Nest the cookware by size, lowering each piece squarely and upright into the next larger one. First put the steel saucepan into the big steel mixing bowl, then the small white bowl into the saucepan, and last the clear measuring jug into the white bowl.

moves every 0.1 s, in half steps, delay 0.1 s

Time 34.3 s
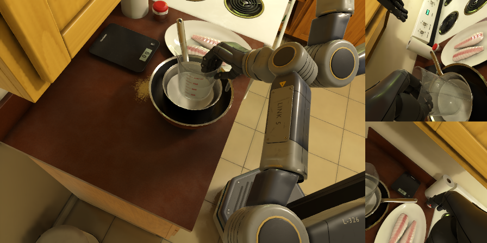C562 R554612408500600500408500540096t515488623i521606624m504606625r487607622l472604602e583602337 L535640356464593502529514405000t517457621i520444624m504450624r488450621l473446609e538600255

L502542494503510502500
L499548502
L498544503e501526498
L498534503500500500500e501514503
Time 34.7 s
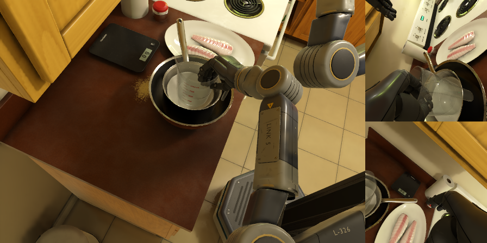C562 R554612407500600500408500540096t515488623i521606624m504606625r487607622l472604602e583602337 L534650355463592506522516404000t517457621i520444624m504450624r488450621l473446609e539608250

L498528503
L499524502
L500516500
L503512499
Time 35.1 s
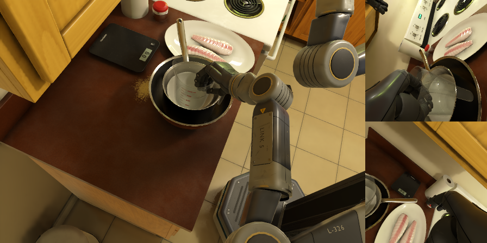C562 R554612408500600500408500540096t515488623i521606624m504606625r487607622l472604602e583602337 L533656355463593506522516404000t517457621i520444624m504450624r488450621l473446609e539611250

L503506499
hold
hold
hold
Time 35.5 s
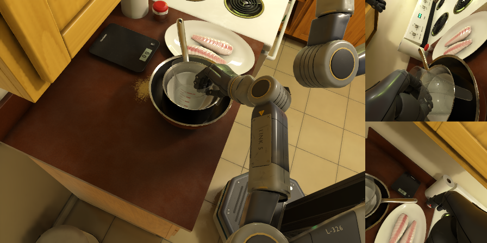C562 R554612408500600500408500540096t515488623i521606624m504606625r487607622l472604602e583603337 L533657355463592507522516404000t517457621i520444624m504450624r488450621l473446609e539613250

hold
hold
Lt498475486i500518491m501512492r500503499
L502498501t498491497i500506498m501504498r500501500
